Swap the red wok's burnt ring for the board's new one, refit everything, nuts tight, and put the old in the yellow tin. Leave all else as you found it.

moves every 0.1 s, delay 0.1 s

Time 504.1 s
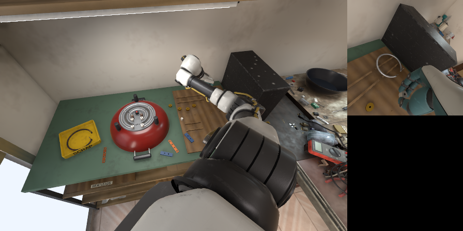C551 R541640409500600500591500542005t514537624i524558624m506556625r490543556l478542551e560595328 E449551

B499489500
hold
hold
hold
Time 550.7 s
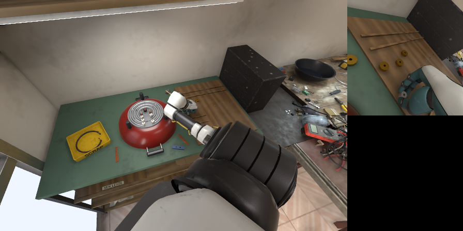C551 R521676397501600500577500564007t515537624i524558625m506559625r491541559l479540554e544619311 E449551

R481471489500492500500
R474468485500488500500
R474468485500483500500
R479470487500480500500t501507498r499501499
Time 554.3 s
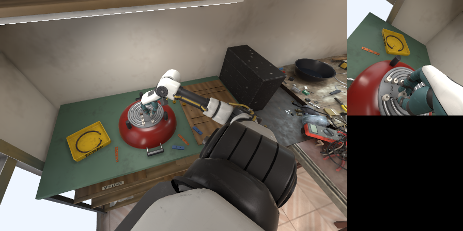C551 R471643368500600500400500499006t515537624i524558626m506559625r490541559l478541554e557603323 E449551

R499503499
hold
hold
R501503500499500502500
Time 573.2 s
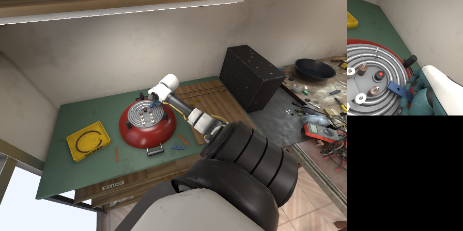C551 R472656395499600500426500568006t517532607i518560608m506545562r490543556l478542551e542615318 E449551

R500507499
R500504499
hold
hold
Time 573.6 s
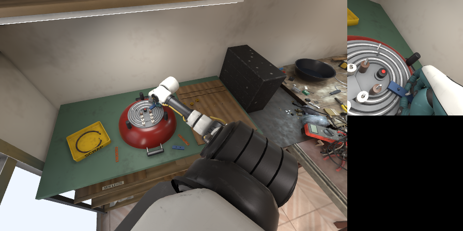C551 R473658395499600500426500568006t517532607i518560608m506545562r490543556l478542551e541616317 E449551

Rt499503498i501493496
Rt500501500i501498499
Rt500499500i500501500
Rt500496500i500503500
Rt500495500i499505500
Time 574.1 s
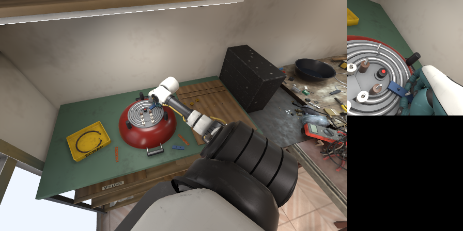C551 R473658395499600500426500568007t517531607i518562609m506545562r490543556l478542551e541616317 E449551

Rt500492499i499508499m500499505r500498504l500499501
Rt500496499i499506499m500499506r500499504l501498505
Rt500499500m500501507r500498507l500499504
R500494499m500500506l500499503
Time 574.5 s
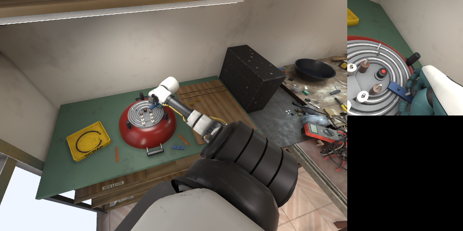C551 R473658395499600500426500568018t517524606i517569608m506544568r490542560l479540554e541616317 E449551

R500485499500501500500m500499505r500501503l500500502
R500473498500505500500r500500502
R500462498500511500500m500500502r500500502l500500502
R503461492500516500500i500499500
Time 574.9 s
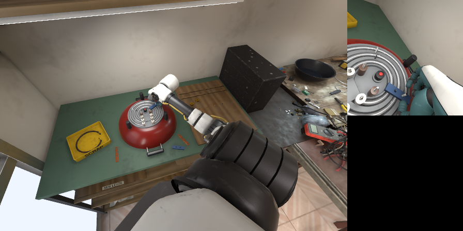C551 R473651395499600500430500571017t517524607i517570608m506543573r490541564l478540557e543614319 E449551

R508468484500518500500r500500501l500500502
R514479471500518499500l501500501
R520489460500517499500l501500501
R525496453499516500500
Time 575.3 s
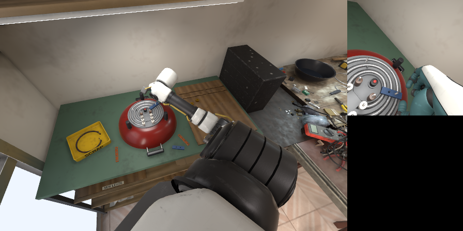C551 R477640387500600501449499586017t517525607i517569608m506544574r490541566l478540559e552613316 E449551

R527499450499517500500
R526499450499517500500
R526500450499517499500
R525505451499517499500
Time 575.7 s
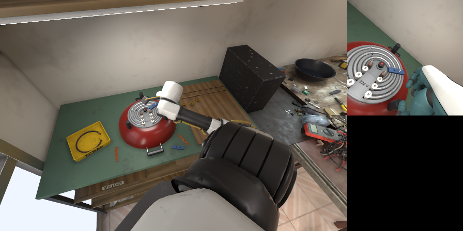C551 R486640371499600500468499595016t517525607i517569608m506544574r490541566l479540559e564610310 E449551

R523513453499517499500
R520526460499516499500
R515539468499514499500
R512548475500511499500
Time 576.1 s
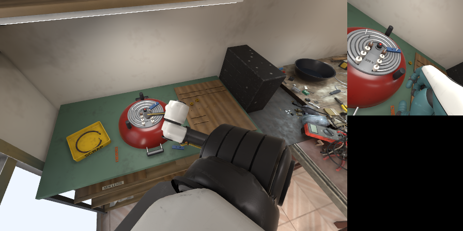C551 R498647351500600500494500600016t517525607i517569608m506544574r490541566l479540559e566621285 E449551

R510551479500509499500
R510550481500508500500
R509546480500506500500
R508538483500504500500
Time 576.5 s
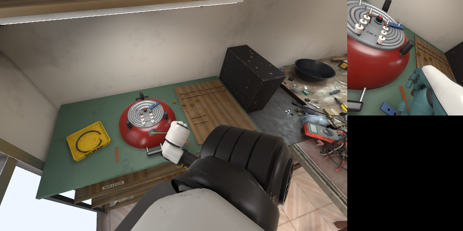C551 R503667343500600500507500600016t517525607i517569608m506544574r490541566l479540559e562625264 E449551

R504528489
R501516495500501500500
R499507499
hold
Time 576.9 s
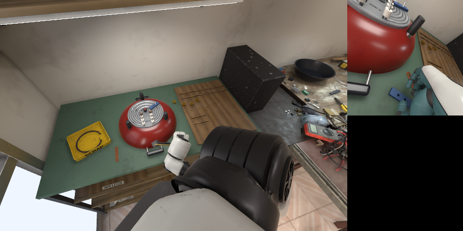C551 R505678339500600500509500600016t517525607i517569608m506544574r490541566l479540559e561626259 E449551

hold
hold
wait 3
R498499501
hold
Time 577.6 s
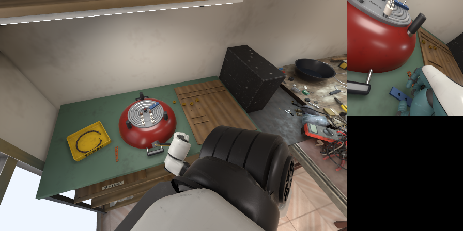C551 R504678339500600500509500600016t517525607i517569608m506544574r490541566l479540559e561626259 E449551

hold
hold
R498505501
R498512501
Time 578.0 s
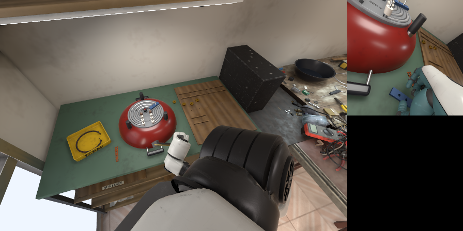C551 R504679340500600500509500600016t517525607i517569608m506544574r490541566l479540559e560626259 E449551

R498515501
R499513500
R499508500
hold
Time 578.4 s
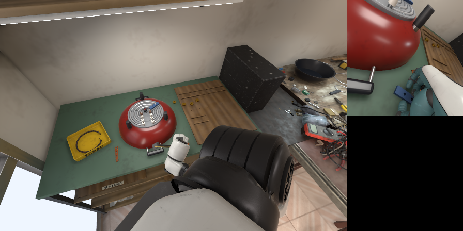C551 R504684340500600500509500600016t517525607i517569608m506544574r490541566l479540559e559626259 E449551

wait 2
Rt500505500i500495500
hold
Ri500495500
Rt500502500i500495500
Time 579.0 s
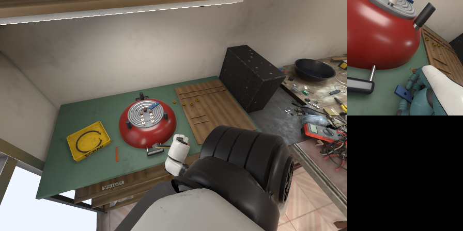C551 R504684340500600500509500600010t517529607i517565608m506544574r490541566l479540559e559626259 E449551

Ri501495500
Rt500502500i500495500
Rt500500499i500499500
Rt500501499i500498499m500500499
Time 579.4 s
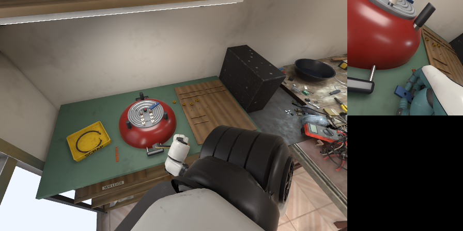C551 R504684340500600500509500600007t517530607i518560608m506544574r490541566l479540559e559626259 E449551

Rt501504497i501496497m500500497r500500497l500500498
Rt501506498i501495497
Rt500504498m500500497r500500497l501500497
Rt500505498i501493497m500500497r500500497
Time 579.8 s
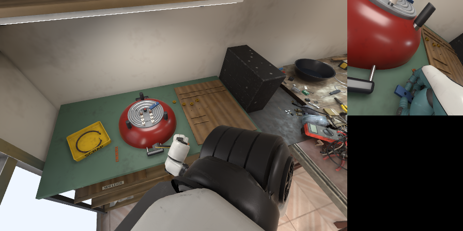C551 R504684340500600500509500600006t518531606i518560608m506544571r490541563l479540557e559626259 E449551

Rm500500497l501501498
Rm500500497r500500497l500500498
Rm500500497l500500498
Rm500500497r500501497l500500498
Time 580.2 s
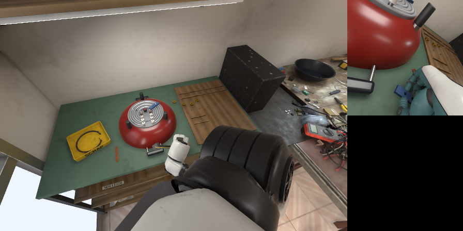C551 R504684340500600500509500600005t518532606i518561608m506544567r490541560l479540554e559626259 E449551

hold
Rm500501497r500501498l500501498
hold
Rr499501498
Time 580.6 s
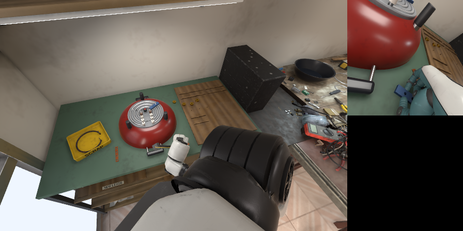C551 R504684340500600500509500600006t518532606i518561608m506545563r490542557l479541552e559626259 E449551

hold
R498498500
R498491500
R498482500
R496471502
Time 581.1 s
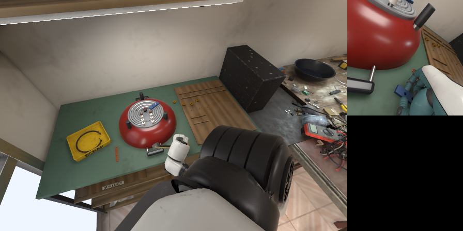C551 R504682340500600500509500600006t518532606i518561608m506545563r490542556l478541551e559626259 E449551

R492462505
R486453509500501499500
R483448512500502499500
R481444513500502500500
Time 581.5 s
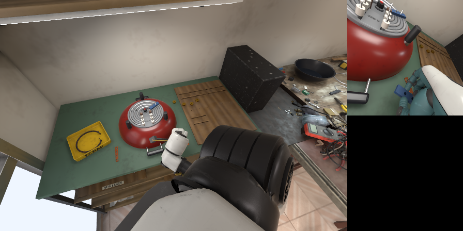C551 R501666342500600500510500599006t518532606i518561608m506545563r490542556l478541551e556628265 E449551

R480445513500502500500
R475449517500502500500
R469456522500502499500
R461472527500502499500
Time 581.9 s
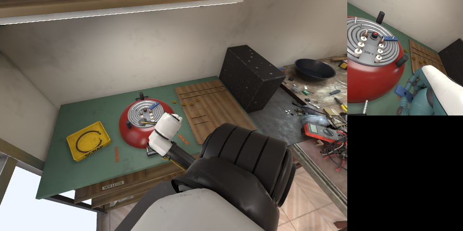C551 R492645349500600500513500599006t518532606i518561608m506545563r490542556l478541551e540632278 E449551

R455485531500502500500
R452494534500502500500
R452497535
R453499534500502500500
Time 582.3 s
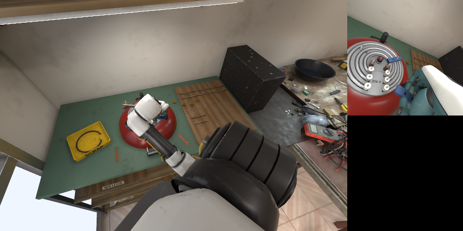C551 R475640361501600499516500599006t518532606i518561608m506545563r490542556l478541551e516631288 E449551

R453499534
R453499533501502500500
R454499533
R457500530501502501500
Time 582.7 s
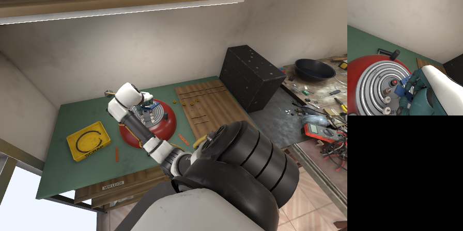C551 R456640375501600499518501598006t518532606i518561608m506545563r490542556l478541551e497623297 E449551

R463502526
R475512517501501501500
R487522509501501500500
R497526502
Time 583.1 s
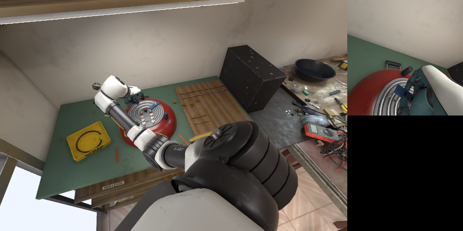C551 R443643385501600499520501598006t518532606i518561608m506545563r490542556l478541551e488617302 E449551

R500522500501501501500
R501513498
hold
hold
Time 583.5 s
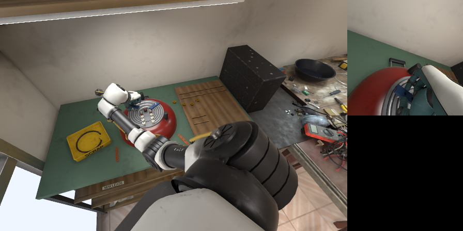C551 R442651385500600500521500598006t518532606i518561608m506545563r490542556l478541551e489618301 E449551

hold
hold
hold
R502498498
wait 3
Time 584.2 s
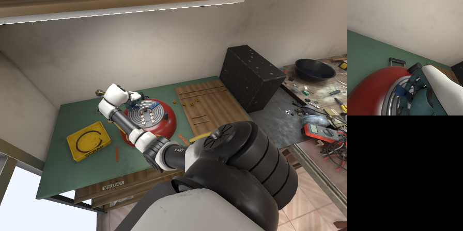C551 R442651385500600500521500598006t518532606i518561608m506545563r490542556l478541551e489618301 E449551

R500501498500499500500
R500503498500497500500
R501505499
R501504499t499504498i502492496r500501500l500501500
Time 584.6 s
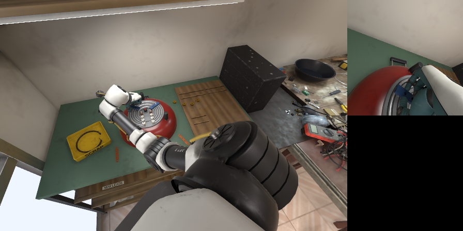C551 R442653385500600500518500598006t518532606i518561608m506545563r490542556l478541551e490619301 E449551

R500502499
hold
hold
hold
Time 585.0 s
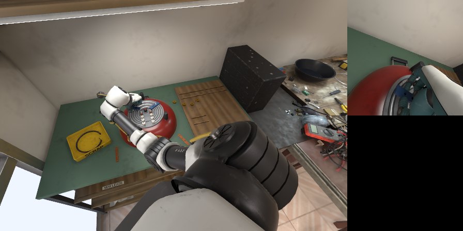C551 R442654385500600500518500598006t517532606i519560608m506545563r490543556l478542551e490619301 E449551

R500502498
R500506498
R500508498
R500507498
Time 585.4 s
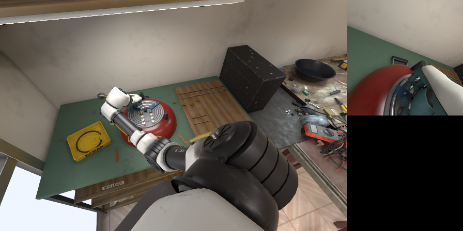C551 R442656385500600500518500598006t517532606i519561608m506545563r490543556l478542551e490619300 E449551

R500504498
hold
hold
hold
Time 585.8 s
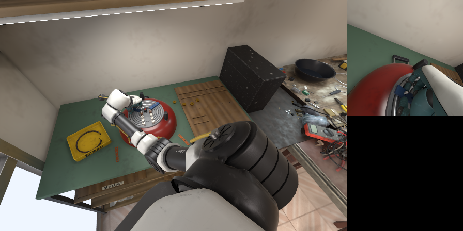C551 R442658385500600500518500598006t517532606i519561608m506545563r490543556l478542551e490619300 E449551

R500498499501499500500t500502499i500496498
Rt500499500i500499500
Rt500498500i500502500
Rt500496500i500504500
Rt499492500i499509499m500499503r500499502l500499501
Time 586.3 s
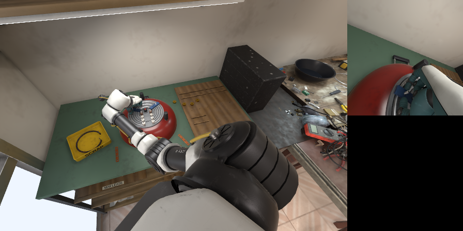C551 R442658385500600501517499598008t517530607i519562608m506545563r490543556l478542551e491620300 E449551

Rt500495500m500500506r500500504l501498505
Ri499504500m500500506r500499504l500499503
R501493498500499500500t500502500i499499500m500500506r500497504l501498503
R501485498500496500500t500502500m500499505r500498504l501498503
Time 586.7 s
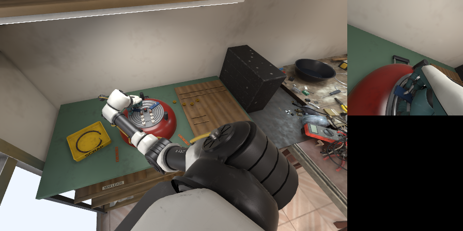C551 R442658385500600500517499598018t517524607i518570608m506544569r490542560l478540555e491620300 E449551

R500477499500491500500i500498500r500499505
R500475499500485500500m500500502r500501503
R500475498500481500500r500500502l500500501
R500477497500480501500l500500501
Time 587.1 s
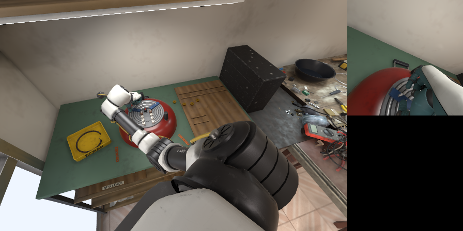C551 R442650385500600500502500600014t517526607i517568608m506543573r490540565l479538558e494620301 E449551

R499478496500480501500
R498481493500480501500l500501501
R497485489500479500500
R496488485500479500500
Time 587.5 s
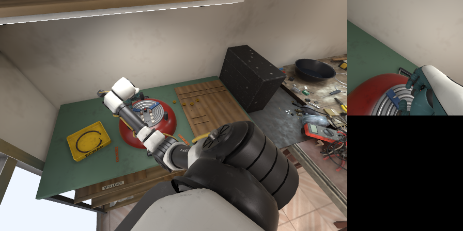C551 R442642383499600500474499597014t517526607i517567608m506544574r490540566l478539559e498622302 E449551

R494492480500480501500
R492495476500480501500
R491497473500479501500
R491498472500479501500
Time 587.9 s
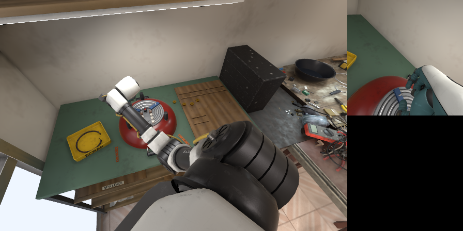C551 R439640376498600500447499585014t517526607i517567608m506544574r490540566l478539559e501624299 E449551

R491499472500480501500
R491499472500480501500
R491498473500480501500
R491498472500479501500
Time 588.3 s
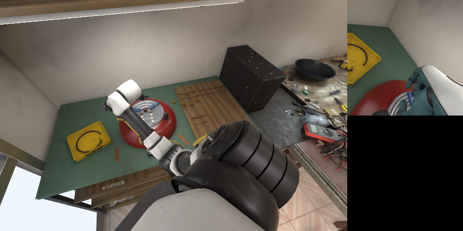C551 R435640365497600500425498566014t517526607i517567608m506544574r490540566l478539559e503626296 E449551

R491499472500479501500
R491499473500479501500
R491501473500479501500
R491504474500480501500
